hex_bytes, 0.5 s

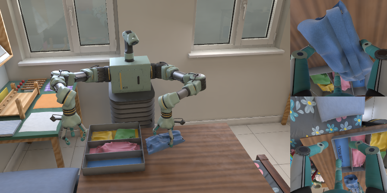R -370 759 996, 0 100 0, 56 0 83, 62, tips 0 -39 146, 33 19 147, -34 20 146. L 102 862 1121, 0 100 0, 37 0 -93, 98, tips 0 67 146, 42 -30 146, -42 -30 146. Base. Camera 973, -1 47 88, 100 2 0

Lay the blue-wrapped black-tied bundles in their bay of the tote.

8027FD80280080080091580080080080080080080080080053E7FA7F280D7F78C56B8800800800800800800800800800800800800
